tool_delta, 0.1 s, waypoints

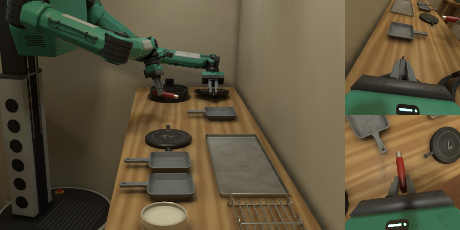R -47 501 1874, 29 92 -27, -26 -20 -95, 20. L 204 561 2120, -3 52 -86, -100 -1 3, 16. Base. Camera 617, 0 31 95, 100 -1 0

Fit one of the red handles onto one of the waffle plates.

R528491486500495472480 L540506519497512502484 B500500500
